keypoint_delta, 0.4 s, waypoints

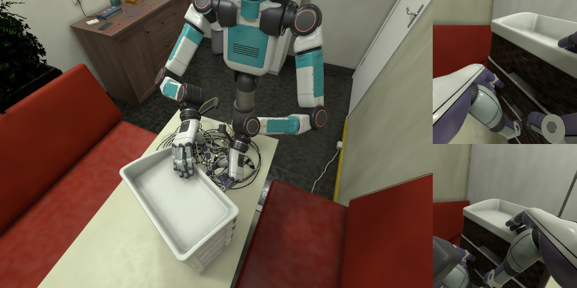R -62 517 314, 30 76 -57, -40 -44 -80, 93, tips 15 -10 122, 21 103 119, 4 105 123, -13 107 119, -28 102 98. L -21 612 293, -71 64 -28, -36 0 93, 47, tips 15 -3 122, 15 -93 122, 7 -37 87, -8 -32 78, -18 -32 70. Camera 826, -2 80 60, 100 2 0

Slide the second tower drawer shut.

R498503498503499504501503503t500500500m500500500r498489503 L497501497501499496498499505t500500500i500501500m500500500r500501499l500500500
